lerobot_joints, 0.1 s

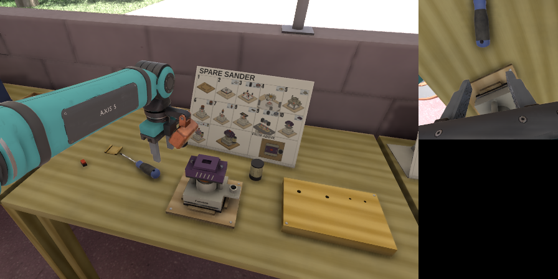R joints -3 -7 105 0 81 97, 589 28 973, 1 0 -100, 100 -6 1, 56. Camera 138 -316 1434, 73 32 -60, 41 -91 1
{"j1.pos": -3.2, "j2.pos": -6.7, "j3.pos": 105.3, "j4.pos": -0.3, "j5.pos": 80.7, "j6.pos": 96.9, "grip.pos": 51}

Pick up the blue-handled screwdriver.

{"j1.pos": -8.8, "j2.pos": -4.7, "j3.pos": 108.7, "j4.pos": 0.2, "j5.pos": 75.9, "j6.pos": 109.9, "grip.pos": 51}
